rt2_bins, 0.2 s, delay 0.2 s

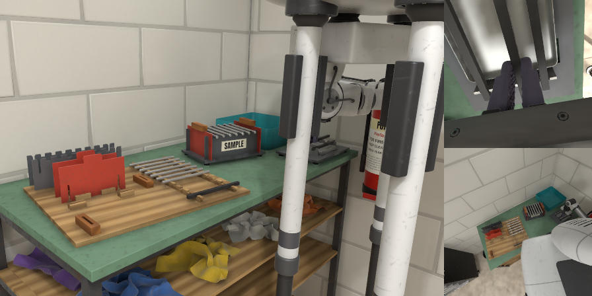R 585 -312 70, 0 0 -100, -94 -34 0, 9. Base. Camera -523 687 413, 85 -46 -26, -47 -88 2

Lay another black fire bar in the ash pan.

0 128 128 123 128 128 128 254 128 128 128
